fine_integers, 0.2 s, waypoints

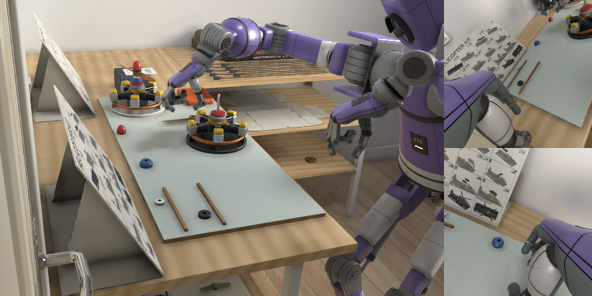R 516 -439 137, 5 20 -98, 94 -35 -3, 32, tips 15 14 108, 16 80 109, 6 43 74, -10 41 66. L 462 70 214, 0 0 -100, -65 76 0, 18, tips 15 -25 125, 15 -70 126, 6 -44 74, -10 -40 66. Base. Camera 1300 679 675, -58 -70 -43, -79 62 6
51603,-43858,13727,-24645,-16986,-2336,3202,1526,1448,10841,1552,7957,10874,623,4344,7396,-978,4050,6596,46200,7012,21420,10871,-29452,14,1751,1502,-2458,12452,1487,-7026,12584,606,-4392,7418,-978,-4007,6581,0,0,0

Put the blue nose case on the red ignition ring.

54704,-43480,11028,-26797,-13862,-2696,3214,1546,1386,10768,1533,7967,10875,623,4358,7346,-980,4049,6606,46206,7016,21415,10867,-29448,22,1721,1492,-2470,12451,1465,-6973,12576,586,-4331,7365,-977,-4026,6513,-7,5,0
